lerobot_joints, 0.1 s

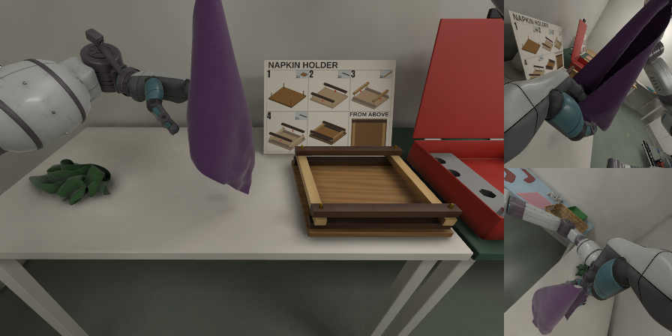R joints 147 15 -66 64 122 -95 -36, 736 81 480, 0 1 -100, -17 99 0, 0, tips 17 48 154, 31 57 153, 6 63 156. L joints 115 44 -67 77 147 -87 -2, 726 137 219, -80 -42 -43, -47 88 0, 29, tips 22 -33 153, 30 -82 154, 6 -83 154. Torso joints 267. Base. Head 0 35. Camera 269 0 432, 81 0 -58, 0 -100 0
{"right_j1.pos": 146.8, "right_j2.pos": 15.3, "right_j3.pos": -65.8, "right_j4.pos": 64.1, "right_j5.pos": 121.6, "right_j6.pos": -95.3, "right_j7.pos": -35.8, "right_grip.pos": 0, "right_thumb_x.pos": 16.7, "right_thumb_y.pos": 48.2, "right_thumb_z.pos": 153.6, "right_index_x.pos": 30.7, "right_index_y.pos": 57.5, "right_index_z.pos": 153.1, "right_middle_x.pos": 6.0, "right_middle_y.pos": 62.6, "right_middle_z.pos": 155.6, "left_j1.pos": 114.7, "left_j2.pos": 44.2, "left_j3.pos": -66.9, "left_j4.pos": 77.0, "left_j5.pos": 146.6, "left_j6.pos": -87.3, "left_j7.pos": -1.9, "left_grip.pos": 24, "left_thumb_x.pos": 21.7, "left_thumb_y.pos": -33.5, "left_thumb_z.pos": 153.5, "left_index_x.pos": 29.6, "left_index_y.pos": -82.4, "left_index_z.pos": 154.5, "left_middle_x.pos": 5.7, "left_middle_y.pos": -82.5, "left_middle_z.pos": 154.4, "t1.pos": 266.8, "forward.pos": 0.0, "left.pos": 0.0, "turn_left.pos": 0.0, "pan.pos": 0.0, "tilt.pos": 35.5}

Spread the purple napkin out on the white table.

{"right_j1.pos": 146.8, "right_j2.pos": 15.3, "right_j3.pos": -65.8, "right_j4.pos": 64.1, "right_j5.pos": 121.6, "right_j6.pos": -95.3, "right_j7.pos": -35.8, "right_grip.pos": 0, "right_thumb_x.pos": 23.1, "right_thumb_y.pos": 69.1, "right_thumb_z.pos": 146.4, "right_index_x.pos": 29.3, "right_index_y.pos": 49.2, "right_index_z.pos": 149.4, "right_middle_x.pos": 6.7, "right_middle_y.pos": 55.0, "right_middle_z.pos": 152.3, "left_j1.pos": 114.7, "left_j2.pos": 44.3, "left_j3.pos": -66.9, "left_j4.pos": 77.1, "left_j5.pos": 146.6, "left_j6.pos": -87.2, "left_j7.pos": -1.9, "left_grip.pos": 24, "left_thumb_x.pos": 21.8, "left_thumb_y.pos": -33.3, "left_thumb_z.pos": 153.5, "left_index_x.pos": 29.6, "left_index_y.pos": -82.1, "left_index_z.pos": 154.0, "left_middle_x.pos": 5.7, "left_middle_y.pos": -82.5, "left_middle_z.pos": 154.0, "t1.pos": 266.8, "forward.pos": 0.0, "left.pos": 0.0, "turn_left.pos": 0.0, "pan.pos": 0.0, "tilt.pos": 35.5}
